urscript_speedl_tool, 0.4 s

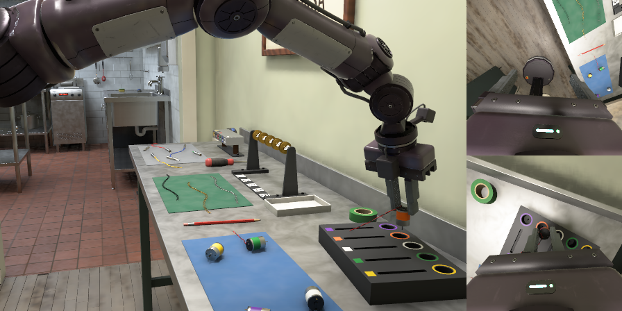R 313 255 799, 24 95 19, 63 0 -77, 23. L -312 -42 1061, 0 100 0, 94 0 -34, 110. Camera 353, 0 20 98, 100 0 0

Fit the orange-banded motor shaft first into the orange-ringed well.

speedl(in_tool([0.003, -0.018, 0.024, 0.00, 0.00, 0.00]), a=5) # right
rq_move(255) # right
speedl(in_tool([0.000, 0.000, 0.000, 0.00, 0.00, 0.00]), a=5) # left
rq_move(0) # left
